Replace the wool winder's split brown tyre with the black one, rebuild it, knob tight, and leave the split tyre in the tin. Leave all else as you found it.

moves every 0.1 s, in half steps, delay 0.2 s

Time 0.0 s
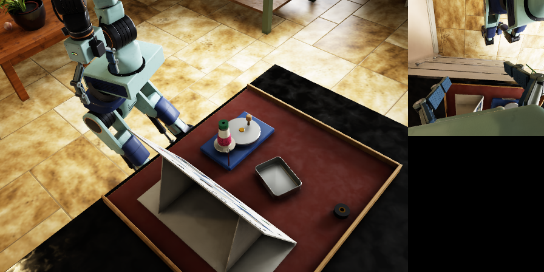C547 R408678472500600500544500590138e398595558

hold
B503501495
B510502482
B520504465
B529505450
B536506439
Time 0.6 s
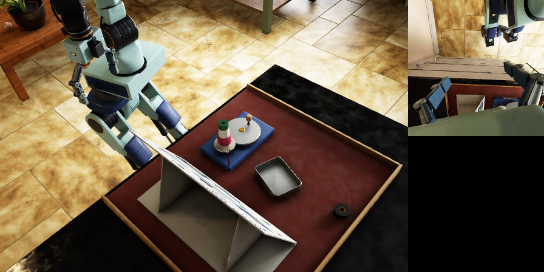C547 R408678470500600500548500587138e402595557

B538506434
B538506435
B534505442
B527504453
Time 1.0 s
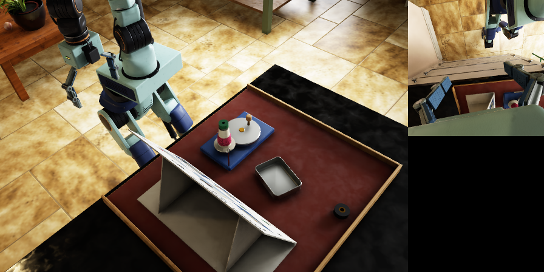C547 R406678465500600500564500577138e416595551

B518503467
B508502484
hold
hold
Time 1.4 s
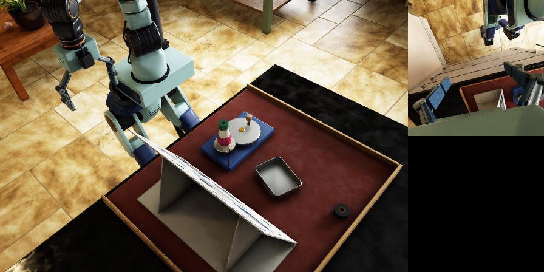C547 R405678463500600501572500569138e424595547

hold
hold
hold
R528502496500506500493
R557502489500514500481
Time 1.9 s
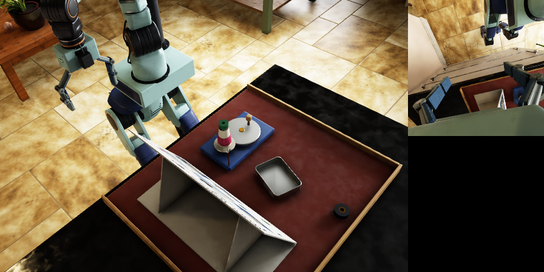C547 R404678463500600500572500570138e424595547

R583504485500522500500
R594504483500528500476
R600504482500534500500
R598504482500536498475
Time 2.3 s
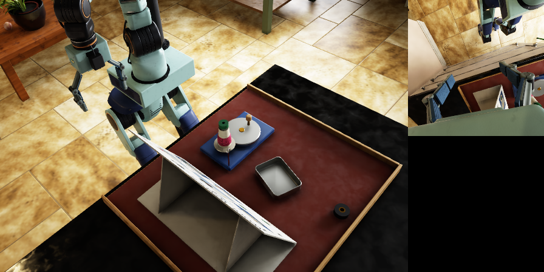C547 R420679460499600500582500558113e425594546

R594506483500536498500
R590504481500536498476
R588504482500536498500
R585504484500534498477
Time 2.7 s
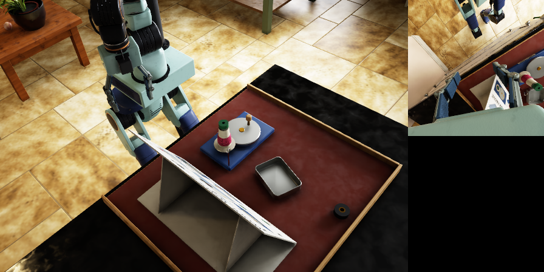C547 R441680456499600500594501533082e429594541

R585504484500534498500
R585504484500536498482
R587504484500536498500
R589504484500536498500
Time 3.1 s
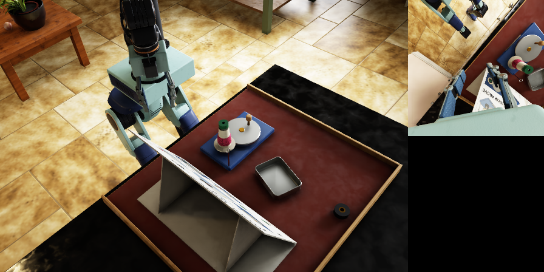C547 R458681452499600501599501510058e435594534

R592504483498536498500
R596506482498534498500
R598506482500532498500
R594506483500530498500
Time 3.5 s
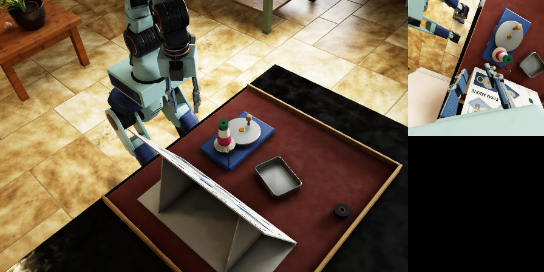C547 R477681449499600500599501483050e444596526

R576504484500522500500
R557502489500514498500
R532502495
R508500499498502498500
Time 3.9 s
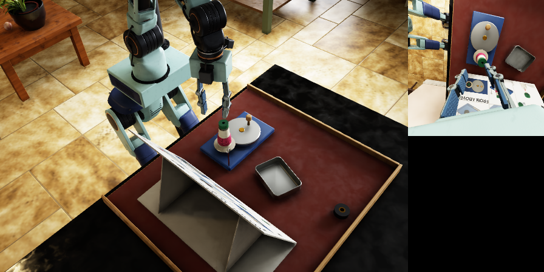C547 R497683445499600501593501463050e453600519

hold
hold
R500524500502502500494
R500546502
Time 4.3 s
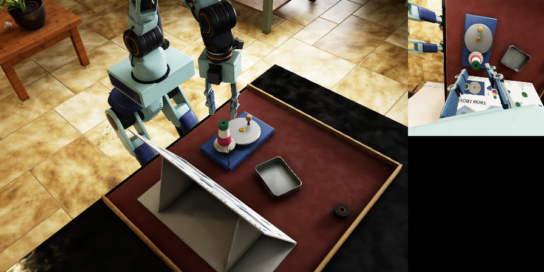C547 R498683444500600500593500462050e453600519

R500552500
R498542500
R498528500
R500516500
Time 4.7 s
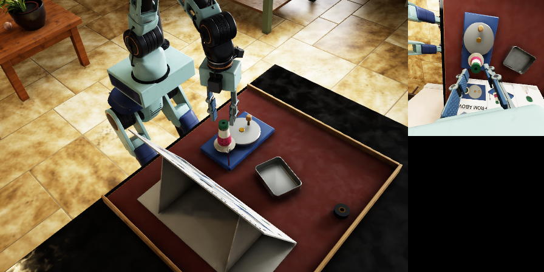C547 R498691445500600501592500462044e455601517

R500508500
R500504500
R500502500
hold
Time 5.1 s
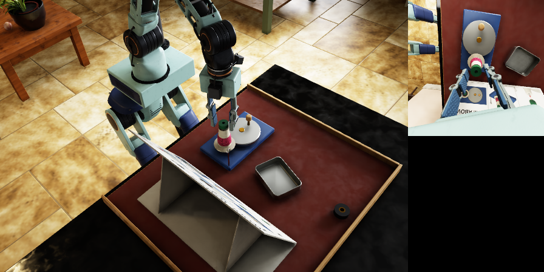C547 R498695445500600501592500462044e455601517

R500500500500500500460
R500500500500500500460
R500500500500500500460
R500500500500500500464
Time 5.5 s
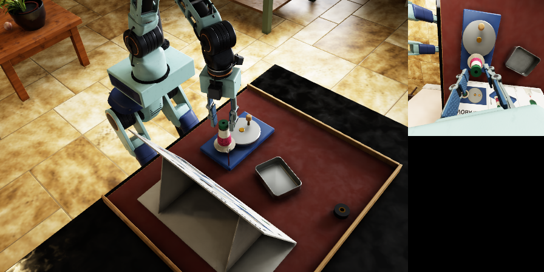C547 R498695445500600501592500462036e455601517

hold
hold
hold
hold
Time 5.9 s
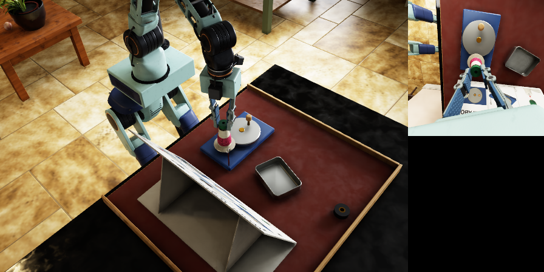C547 R498695445500600500592500462027e455601517

R500500500500478500500
R500500500500452500500
R498500500500424500500
R498500500500406500500
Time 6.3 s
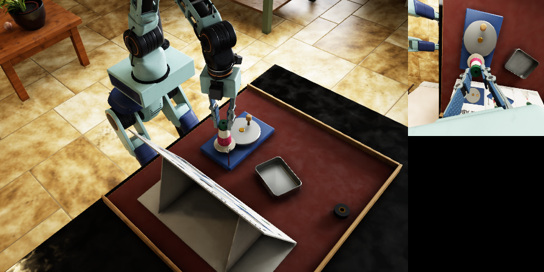C547 R498695445500600501599500484027e455601517

R498498500500396500500
R498498500500394498500
R498498500500394498500
R498498500498392500500
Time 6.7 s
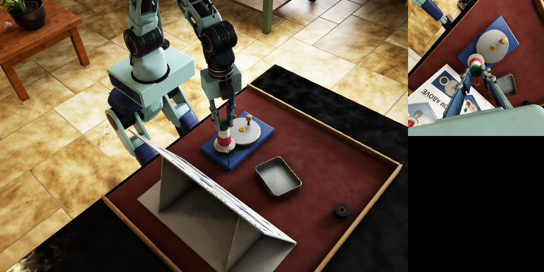C547 R499695445500600501581500558027e453601516

R498498500500394500500
R496498501500394498500
R496498499500394498500
R496496499500394500500
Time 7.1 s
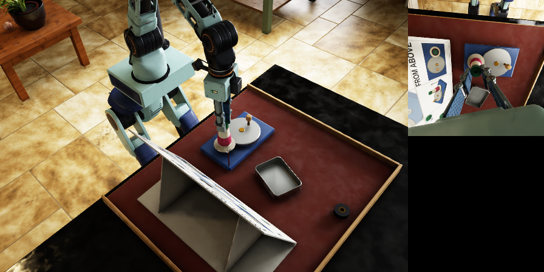C547 R499695445500600500515500599027e451601515

R496496499498394500500
R496496499500396500500
R496496499500396500500
R496496499498394498500
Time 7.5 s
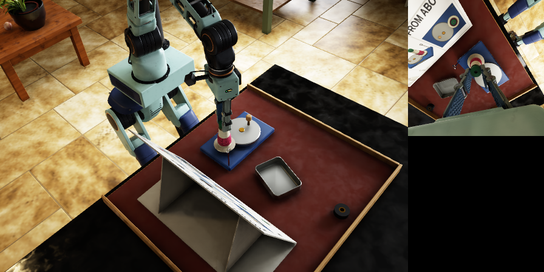C547 R499695445499600500448499585026e450601513

R497496496498396500500
R497494496500394500500
R497494496500394498500
R497494496498402498500
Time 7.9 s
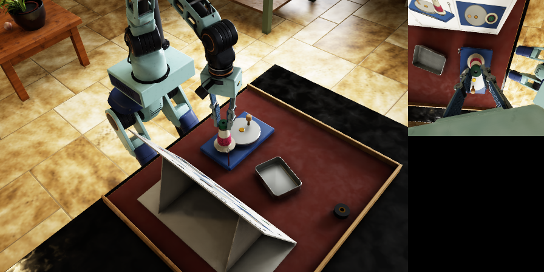C547 R498695445499600500402499522026e448601512

R497494496498438498500
hold
hold
hold
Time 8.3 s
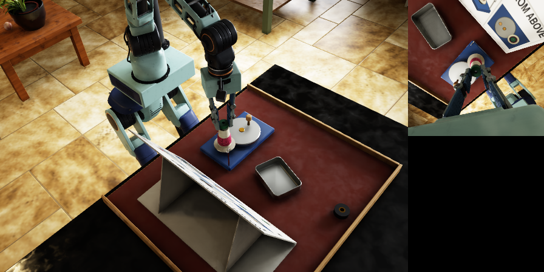C547 R498695445499600500403499475026e446601512

R500500500500500500500
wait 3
R498500500500500500514
R498500500500500500510
hold
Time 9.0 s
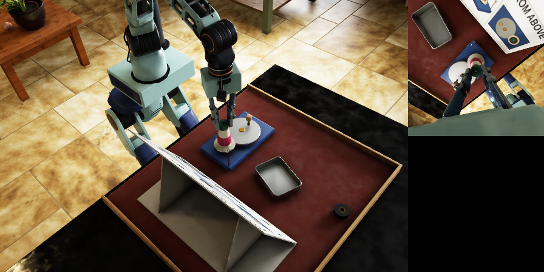C547 R498695445499600500403499475030e446601511

hold
R502498500500518498500
R500496498500558498500
R500496498500590500500
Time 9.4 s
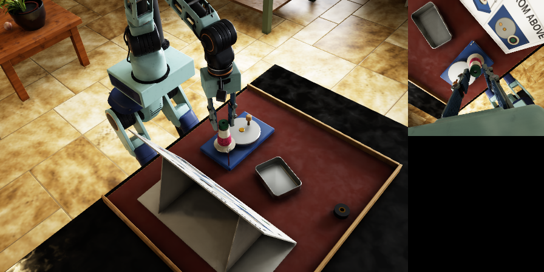C547 R498695445499600500403499476037e446601512

R502498498500602500500
R500500500500604500500
R500500500502604500500
R500500500502604500500
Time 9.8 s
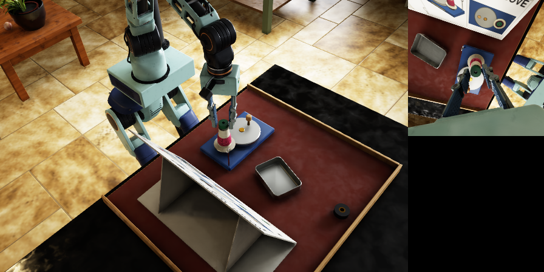C547 R498694445500600500413500550037e448601513

R500502500500602502500
R500500500500604502500
R500500500500604500500
R500500500500604500500
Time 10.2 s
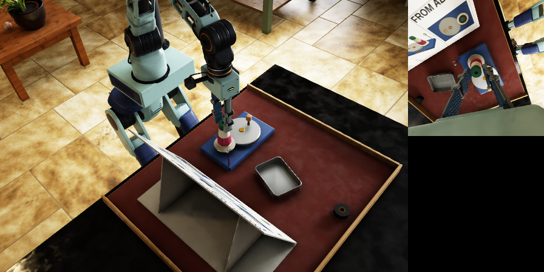C547 R498694445499600500474500596037e450601514

R500500500500604500500
R500500500500604500500
R500502500502604500500
R500502500502604500500
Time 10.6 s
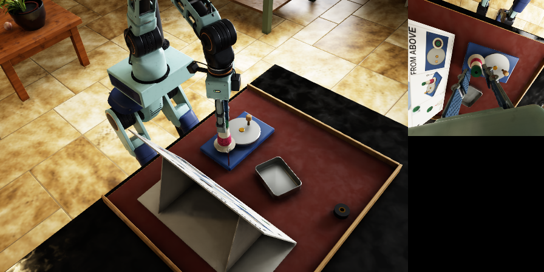C547 R498694445500600500541500591037e452601515

R500500500500604500500
R500500500500604500500
R500500500500604500500
R500502498500602500500
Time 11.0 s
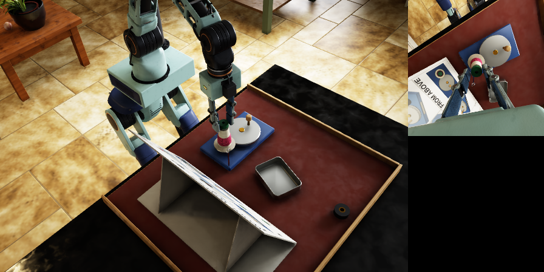C547 R498694445500600500597500526037e453601516

R500500500500604500500
R500500502500604500500
R500500500500604500500
R500500500500604500500
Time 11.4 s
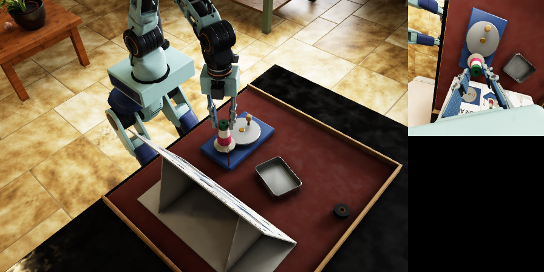C547 R498694445500600500591500459037e455601518

R500502500502604500500
R500502500502602500500
R500500498500602500500
R500500500500604500500
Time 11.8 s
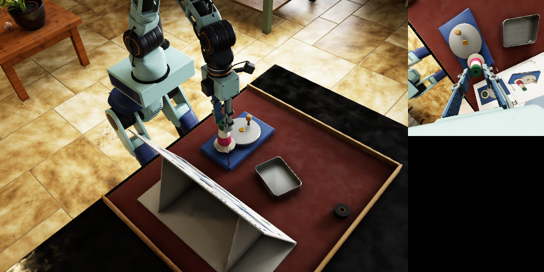C547 R498695445500600500535500406037e457601519

R500500502500606500500
R500500500500588500500
R500500500500546500500
R500500500500514500500
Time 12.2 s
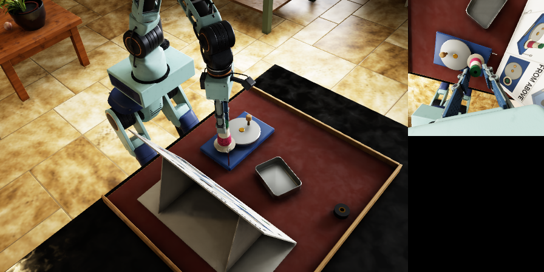C547 R498695445500600500460500408037e459601520

hold
R500500500500500500484
hold
hold
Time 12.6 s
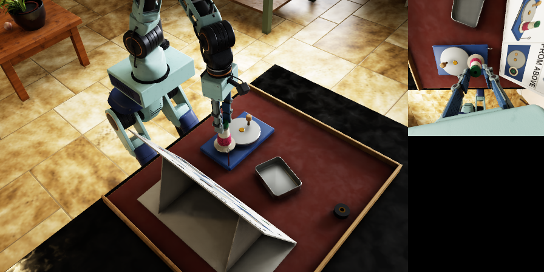C547 R498695445501600500449500414037e459601520

hold
hold
hold
R500500498498482500500
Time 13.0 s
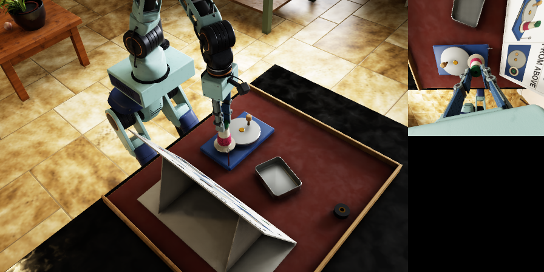C547 R498695445501600500449500414027e459601520

R500500498498442500500
R500498498500410500500
R500498498498400500500
R500498498498396500500
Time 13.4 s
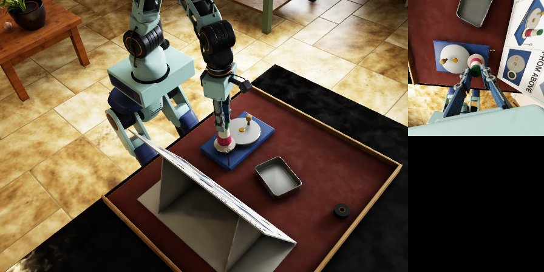C547 R498695445500600500475500403027e458601519

R500498498498396500500
R500498498498396500500
R500498498498396500500
R500498500498396498500
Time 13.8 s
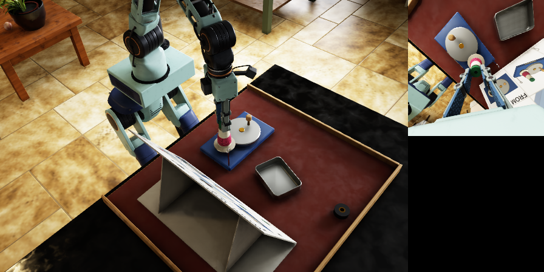C547 R498695445500600501559500419027e456601518

R498498500498396498500
R498498500498396500500
R498496500500396500500
R498496500500396500500
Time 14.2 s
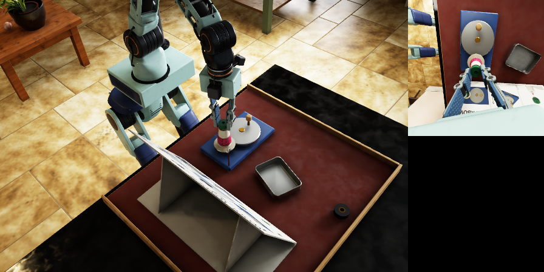C547 R498695445500600500599500484027e455601517

R498496500500396500500
R498496500500396500500
R498496500500396498500
R498496500500398498500
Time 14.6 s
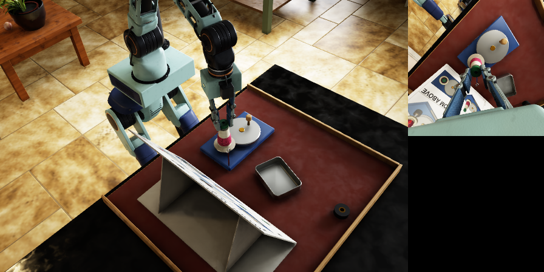C547 R499695445500600500581500559027e453601515

R498496500500396500500
R498496498500396500500
R498496498500396498500
R498496498498396500500
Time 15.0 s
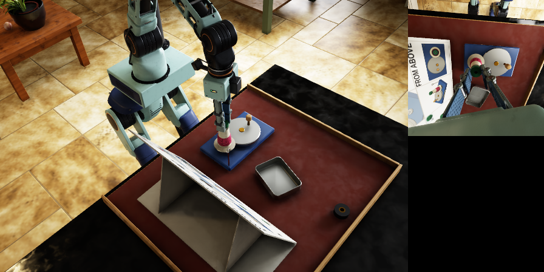C547 R499695445499600501525500597027e451601514

R498494498498396500500
R498494498500396500500
R498494498498396500500
R498494498498396498500
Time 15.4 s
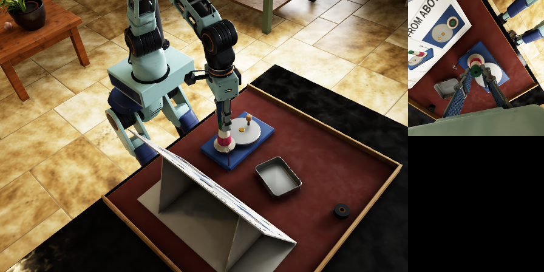C547 R499695445499600500441499581027e449601513

R498494498500396498500
R498494498498396500500
R498494498498396498500
R498494498500412498500
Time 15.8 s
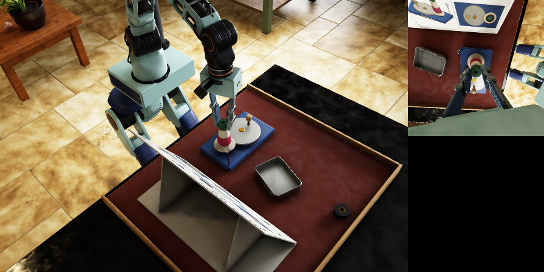C547 R498695445499600500403499525027e447601512

R498494498498452500500
hold
hold
R498500500500500500500
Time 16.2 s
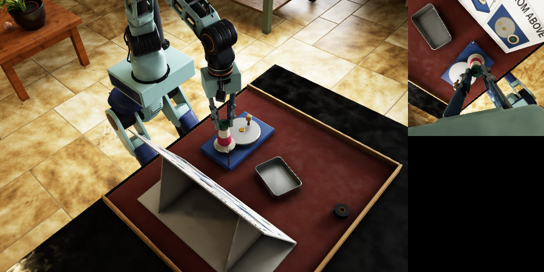C547 R498695445499600500403499475027e446601512

hold
hold
hold
R500500500500500500500
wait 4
R500500500500500500515
R500500500500500500510
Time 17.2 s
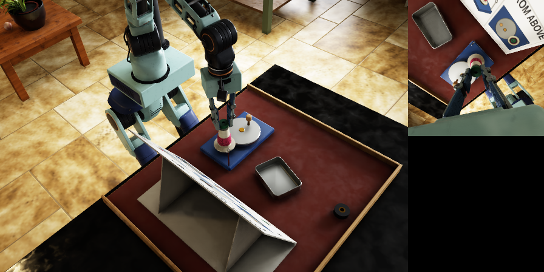C547 R498695445499600500403499474027e446601511

hold
hold
R500498500500522498500
R500496498500564498500
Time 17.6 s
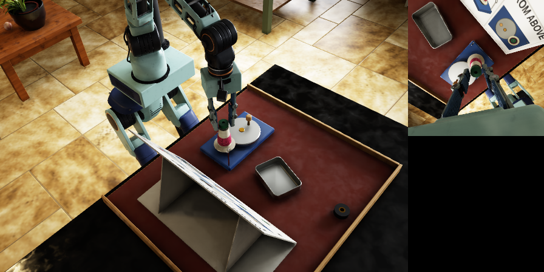C547 R498695445500600500403500476037e446601511

R498496498500592500500
R500498500500602500500
R500500500500602500500
R500500500502604500500
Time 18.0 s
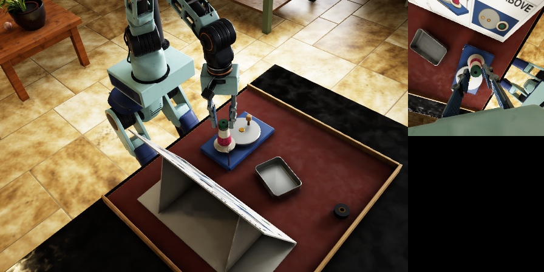C547 R498694445500600499406500534037e447601513

R500500500502606500500
R500500500500604502500
R500500500500604500500
R500500500500604500500
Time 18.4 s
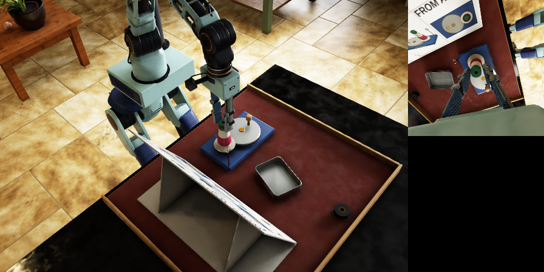C547 R498694445500600500457500590037e449601514

R500500500502604500500
R500500500502604500500
R500502500500604500500
R500500500500602500500
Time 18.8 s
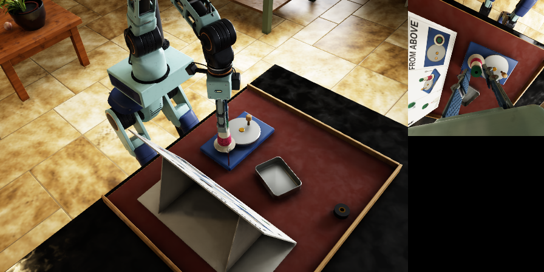C547 R498694445500600500543500590037e451601515

R500500500500602500500
R500500500500604500500
R500500500502606500500
R500500500502604500500
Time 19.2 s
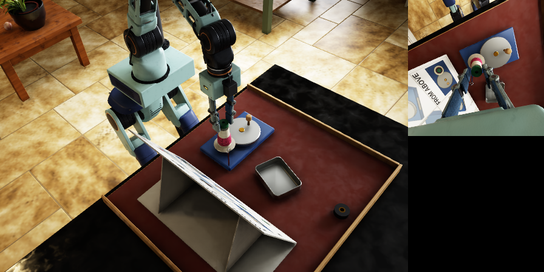C547 R498694445500600500590500543037e453601516

R500502500500602500500
R502502500500602500500
R500500500500604500500
R500500500500604500500
